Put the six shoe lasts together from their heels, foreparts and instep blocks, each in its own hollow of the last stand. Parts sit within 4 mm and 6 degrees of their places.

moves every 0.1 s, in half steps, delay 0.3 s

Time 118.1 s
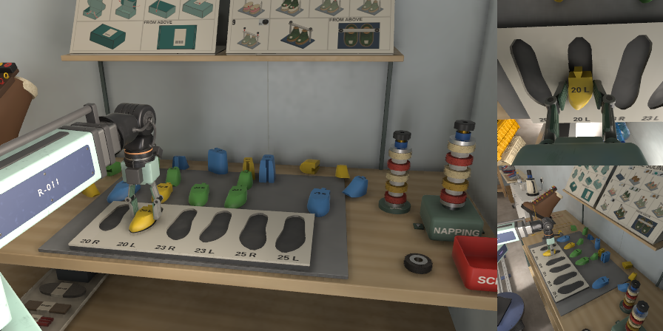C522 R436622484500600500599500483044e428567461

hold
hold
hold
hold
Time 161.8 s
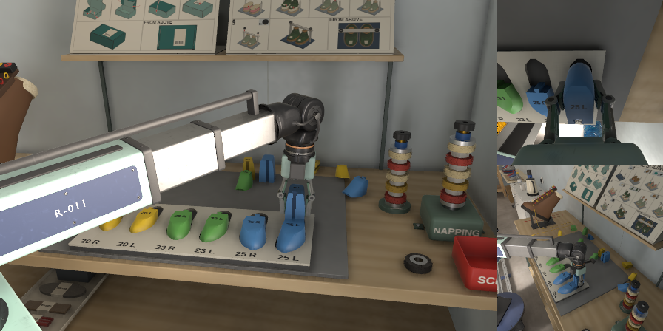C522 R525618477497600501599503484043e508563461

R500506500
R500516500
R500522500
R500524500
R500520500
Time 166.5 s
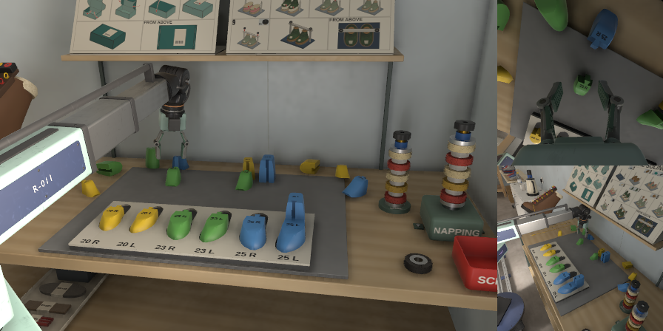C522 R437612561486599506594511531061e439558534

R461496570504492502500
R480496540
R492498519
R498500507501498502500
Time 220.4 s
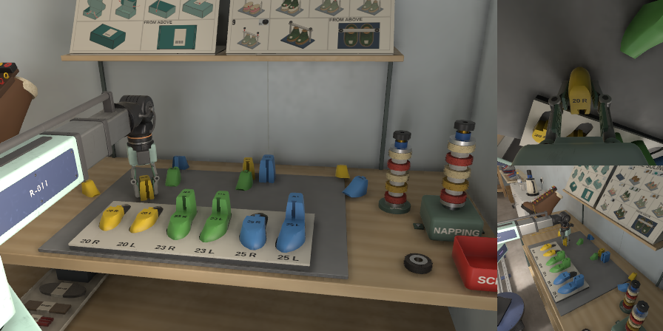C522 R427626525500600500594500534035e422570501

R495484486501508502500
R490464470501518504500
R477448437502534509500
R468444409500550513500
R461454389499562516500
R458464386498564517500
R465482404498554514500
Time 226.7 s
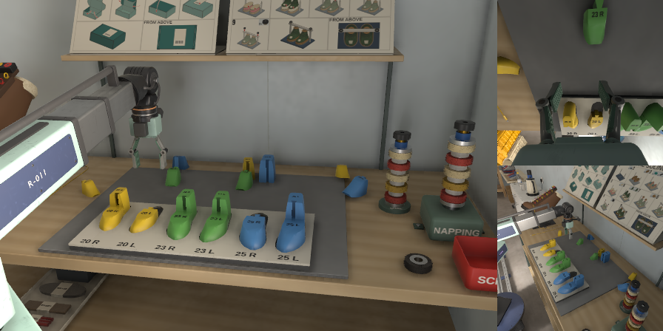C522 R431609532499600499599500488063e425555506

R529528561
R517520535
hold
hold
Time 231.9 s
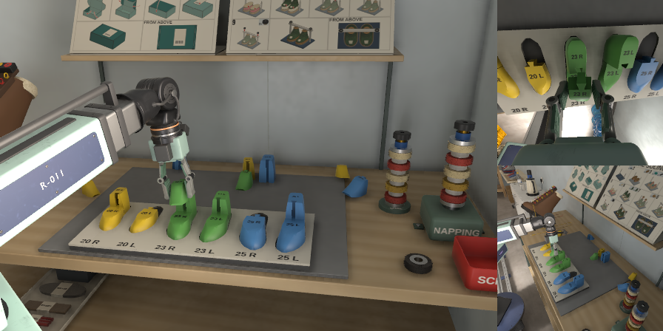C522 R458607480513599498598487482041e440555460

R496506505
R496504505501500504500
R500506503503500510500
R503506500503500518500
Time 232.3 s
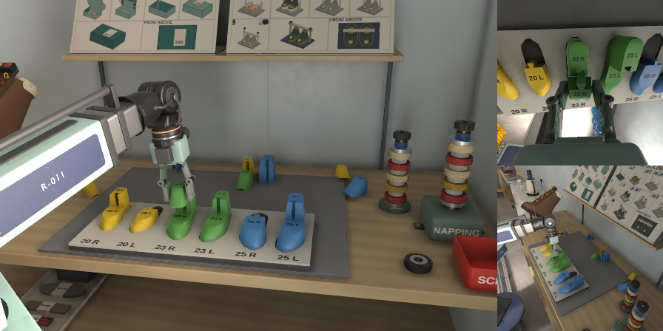C522 R458609481511599498598488483041e440557460

R504506499504500522500
hold
R503502498
hold
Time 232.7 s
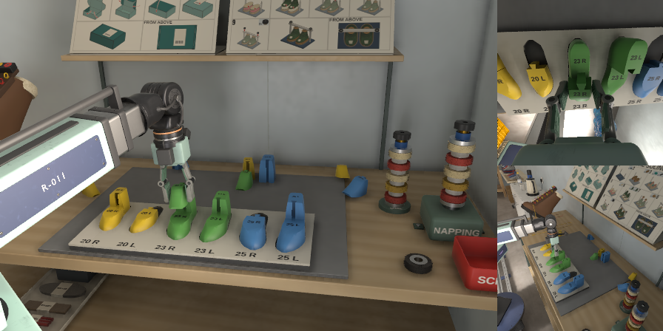C522 R457610481507600499598493483041e442557460

hold
R500500500
hold
R500508500
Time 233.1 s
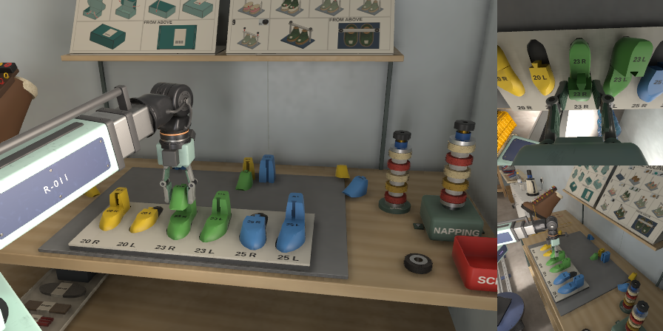C522 R458610481500600500599500483041e446558460

R500520500
R500532500
R500536500
R500534500
R500526500
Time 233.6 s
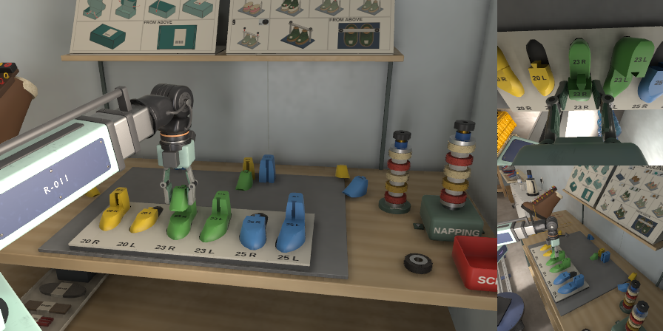C522 R458612481500600500599500483041e446559460

R500518500500500500518
hold
hold
R500502500
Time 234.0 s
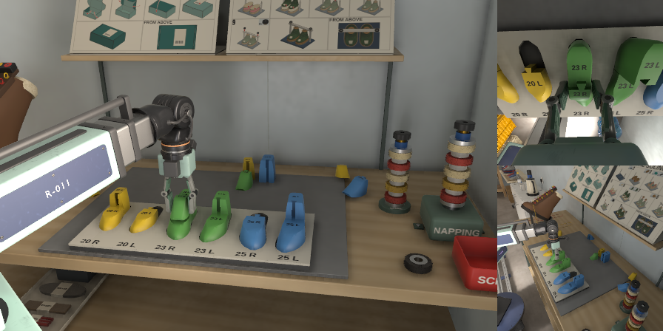C522 R458617481500600500599500483041e446563460

hold
hold
R500476503
R503452510
R510432533500502500500
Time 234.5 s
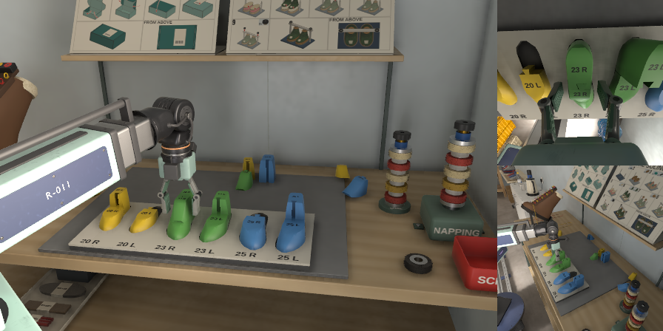C522 R458618481500600500599500483059e446564460

R519430561500504500504
R533444596
R545462619500504500500
R556484633501506502500
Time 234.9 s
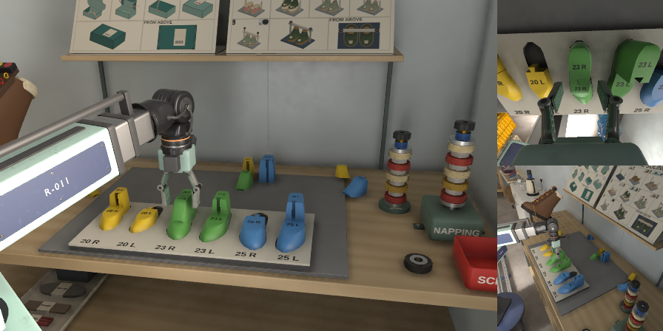C522 R458613483500600500599500483059e446559461

R564500637501506502500
R571514637500506500500
R577524635500506500500
R584532630502506499500
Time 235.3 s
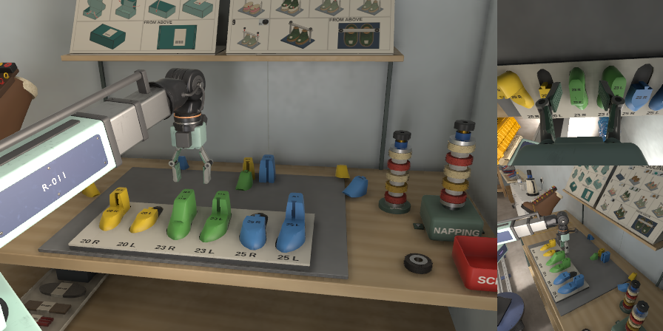C522 R465605500500600500598500480063e453553478

R590536625502506499500
R593538615502506499500
R589538603
R572534581502504499500
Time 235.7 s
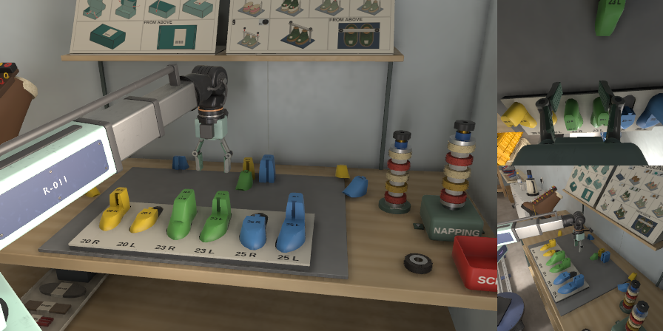C522 R476608522499600500597501477063e465555500

R552528556
R530518530
hold
R505504504
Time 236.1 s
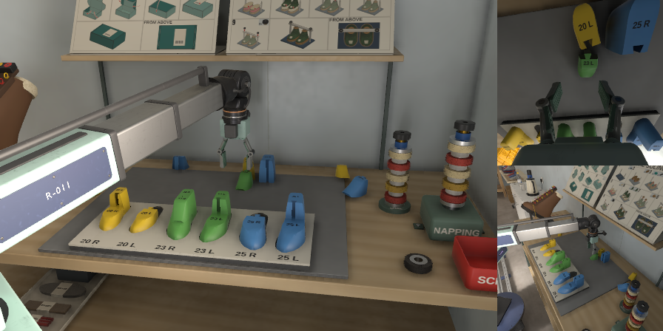C522 R490614539500600500597500474063e478559518

R501502502500500500500
hold
hold
hold
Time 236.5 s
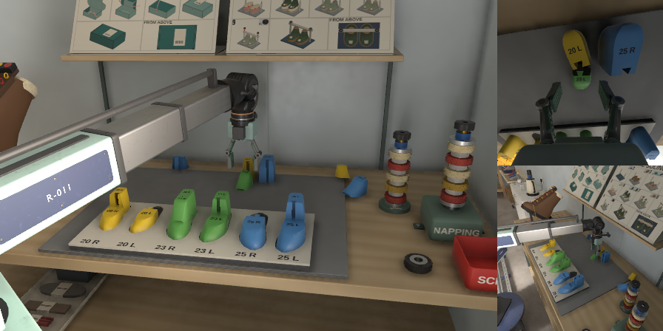C522 R494616543500600500596500474063e482561521

R500518497
R502536496
R504552495
R503554498
R502546499
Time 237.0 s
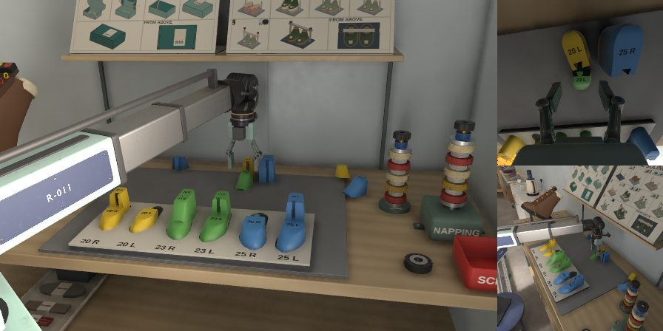C522 R494617543500600500596500474063e482562522

R502534499
hold
hold
R500502500
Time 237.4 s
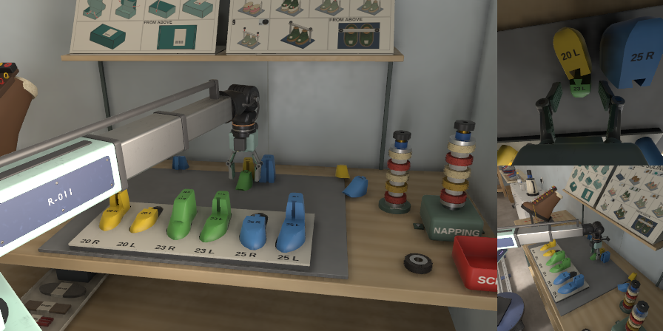C522 R495625543500600500596500474063e482569521

R500502500500502500467
hold
hold
hold
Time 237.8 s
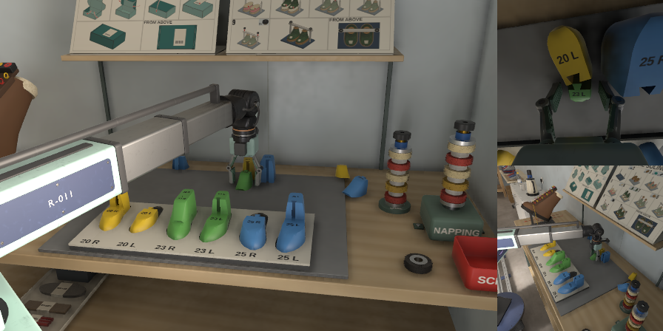C522 R495628542500600500596500474063e482571521

R500502500
hold
hold
hold
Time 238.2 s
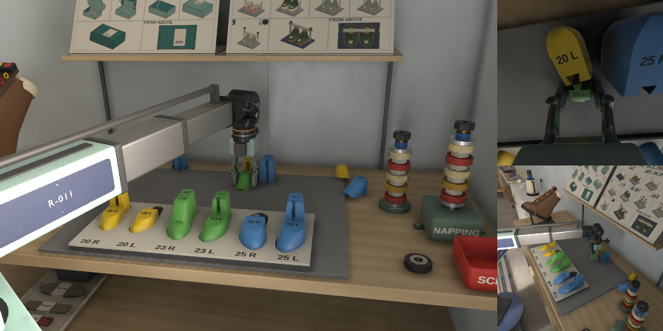C522 R495628542500600500596500473042e482571521

R500488500
R499474498
R498456487500498500500
R491446469499498498500
R485438434499496496500
R476434403499496496500
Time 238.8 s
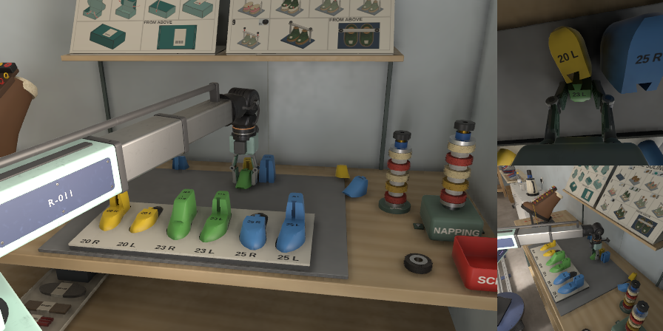C522 R495626542500600500596500473042e482570521

R469432373498494494500
R465436358498494494500
R463444349497492492500
R464452347497492492500
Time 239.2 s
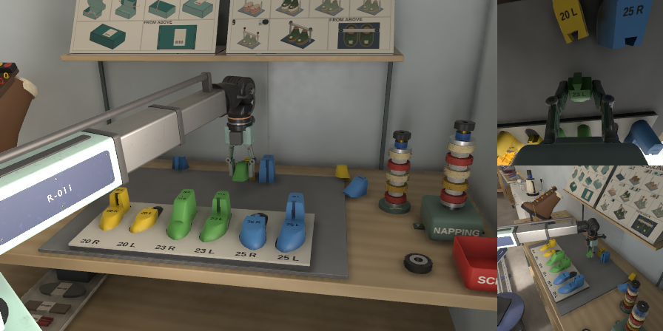C522 R492616532502600500597498475042e479562513

R464466347497492492500
R465480348497494492500
R464494354497494492500
R468504366497494492500
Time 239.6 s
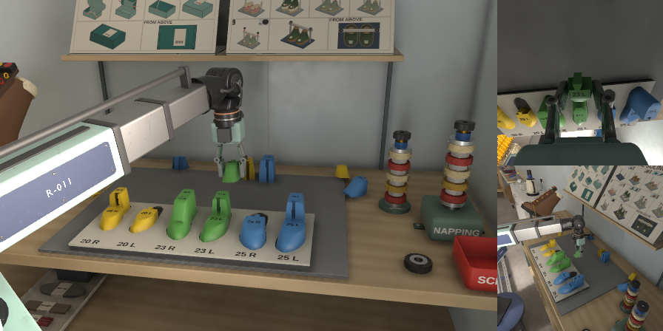C522 R487607507506600499598494479042e471554490

R474510394
R483512425499496496500
R490510457
hold
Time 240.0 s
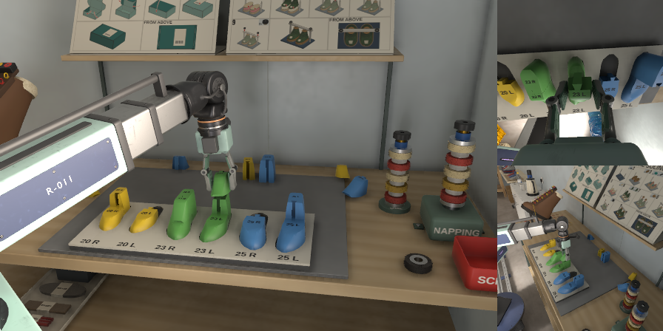C522 R481605484510599498598490483042e462553467

R498502494499500498500
hold
hold
hold
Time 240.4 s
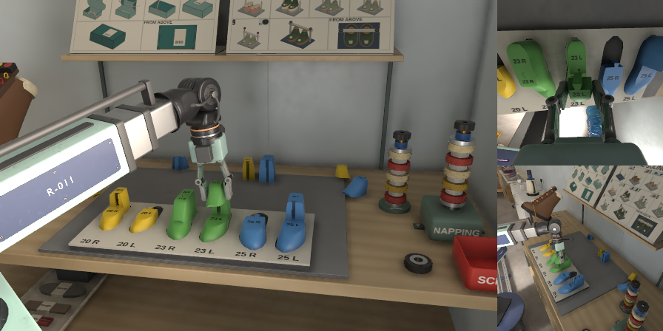C522 R480607477512599498598488484042e459555458

hold
R500506500
R498512501500502500500
R498514501
R498512501
R497510502
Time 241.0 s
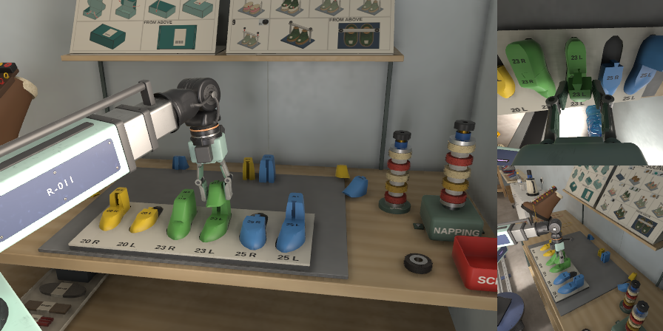C522 R480607477512599498598488484042e458555458

R496506505
R496506505501500504500
R500506503501500512500
R503506500503500518500
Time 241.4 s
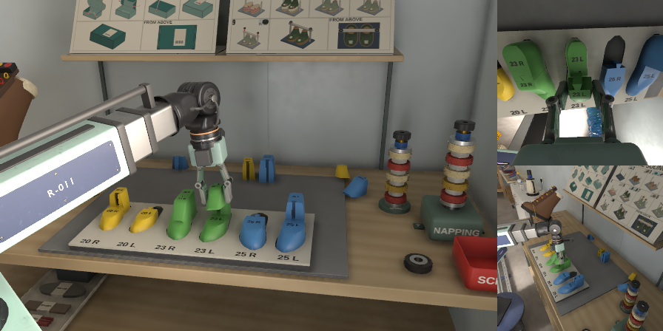C522 R480609477512599498598488483042e458557458

R504506499504500522500
R504504499
hold
hold
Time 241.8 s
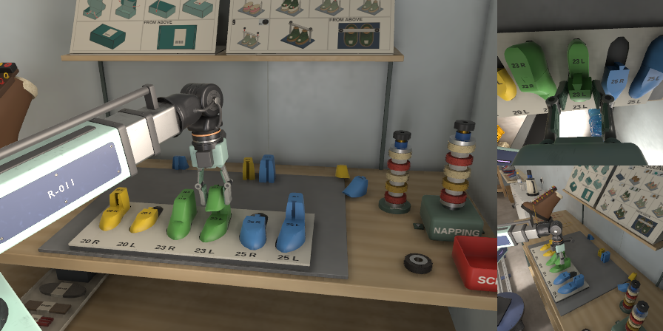C522 R479610477507600498598492483042e460557459

hold
R500514500
R499526498
R500536500
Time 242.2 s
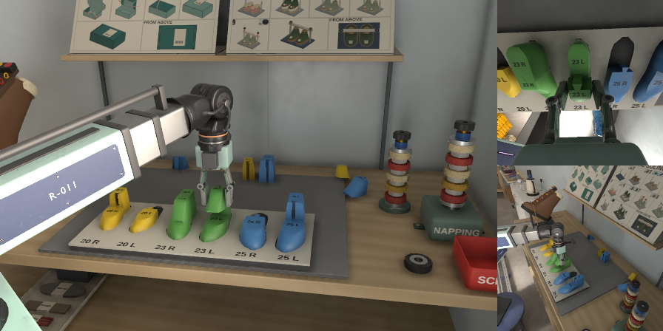C522 R480611477501600500598499483042e464558458

R500538500
R500532500
R500522500500500500517
R500514500
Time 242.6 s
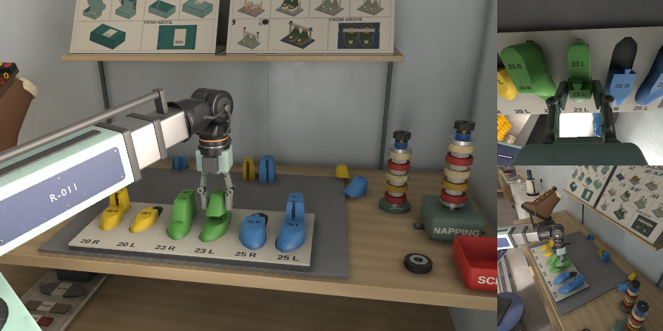C522 R480614477501600500598499483042e464560458

hold
hold
hold
hold
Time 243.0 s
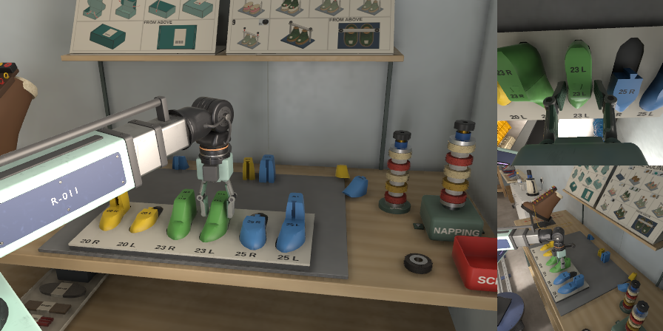C522 R480618477501600500598499483057e464564458

R500482500
R500464500
R504446502
R511440504501502502500
R533444517500506503500
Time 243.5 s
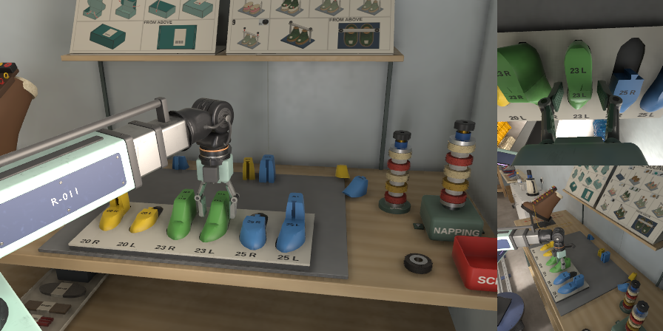C522 R480618477501600500598499483059e464564458

R561454534500512503510
R597470555500520503500
R622482568500524503500
R639492577500528503500
